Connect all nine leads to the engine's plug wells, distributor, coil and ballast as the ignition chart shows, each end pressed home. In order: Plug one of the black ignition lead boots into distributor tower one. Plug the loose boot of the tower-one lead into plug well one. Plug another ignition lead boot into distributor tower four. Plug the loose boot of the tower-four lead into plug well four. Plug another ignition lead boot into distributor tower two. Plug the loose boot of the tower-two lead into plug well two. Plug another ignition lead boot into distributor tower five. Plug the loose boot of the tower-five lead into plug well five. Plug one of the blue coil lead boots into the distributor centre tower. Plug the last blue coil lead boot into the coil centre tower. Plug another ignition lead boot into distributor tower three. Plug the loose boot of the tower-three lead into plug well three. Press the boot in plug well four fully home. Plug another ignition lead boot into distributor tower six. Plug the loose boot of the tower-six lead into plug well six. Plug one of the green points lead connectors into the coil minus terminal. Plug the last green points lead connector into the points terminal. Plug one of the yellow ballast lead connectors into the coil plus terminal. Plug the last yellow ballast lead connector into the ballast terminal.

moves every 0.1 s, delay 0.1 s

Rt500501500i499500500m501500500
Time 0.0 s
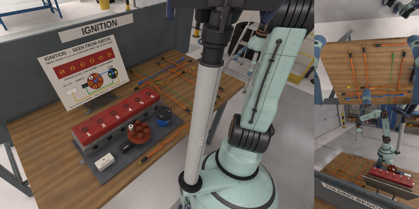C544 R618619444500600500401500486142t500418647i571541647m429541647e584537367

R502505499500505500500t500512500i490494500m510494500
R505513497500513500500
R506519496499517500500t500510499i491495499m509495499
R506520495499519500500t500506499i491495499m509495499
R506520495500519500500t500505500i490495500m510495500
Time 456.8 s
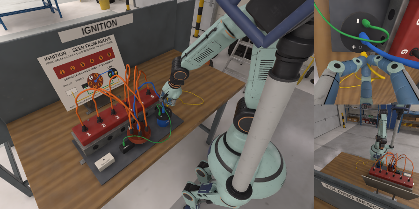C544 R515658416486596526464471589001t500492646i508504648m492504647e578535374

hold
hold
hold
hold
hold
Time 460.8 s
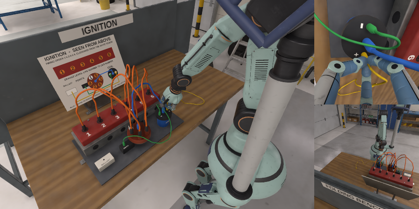C544 R516665416483595527465469588001t500493646i508505648m491505647e573536377

Rt500492500i504501498m497502498
R500500500500500500500t500487501i509505499m492505499
Rt500488501i510505499m491506500
Rt500494501i510505501m493504501
Ri509504501m497502501
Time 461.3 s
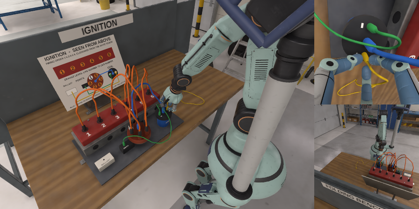C544 R516665416483595526464470588019t500481646i514508646m484509646e573536377

Ri507503501
R499499499
R500495497
R502491495
R506489494
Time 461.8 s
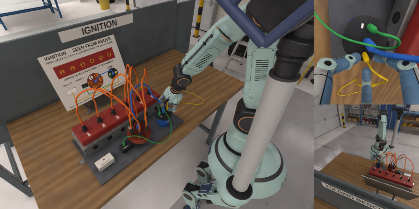C544 R516664415483595526465470588025t500480647i519511646m482510647e576536375

R510488495i502500501
R518490499
R527493502i500499501
R527496504i499498500
R515498503i497498500
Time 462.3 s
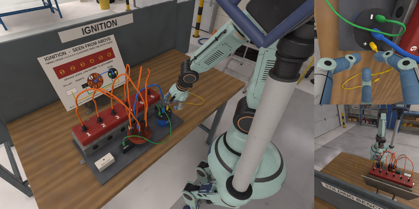C544 R526659414483595526465470588026t500480647i521512647m482510647e587534369

R504499501
Ri498499500
R500500500
hold
hold
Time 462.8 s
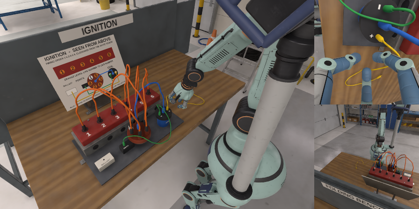C544 R528658415483595526464470588024t500480647i518510647m482510647e588534369

hold
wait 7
R509496495498504497500t500495500i504503500m496502500
R518492492495509494500
R520493499494513494500
R517497510494516496500
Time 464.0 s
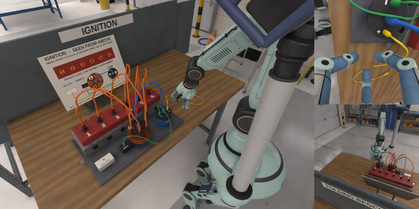C544 R534656413492597522474477594032t500475647i521512647m479512647e591534367

R515500517494518498500
R515500520495518498500
R514500521496518499500
R513499522497519500500
R512499523498519500500i500500499
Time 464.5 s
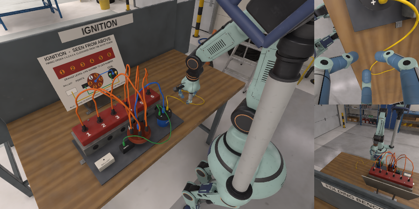C544 R542656422499599514503486599033t500475647i522512647m479512647e587534368

R510500524499518500500
R509500525499518501500
R508499525500518501500
R507500525501519500500
R505501525501519500500
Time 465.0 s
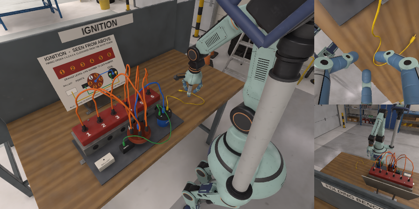C544 R547655435502599511538489592033t500475647i522512646m479512647e581535374

R504501524501518501500
R503502524501518501500
R502503524500519501500
R501504523500519501500
R500505523500518501500
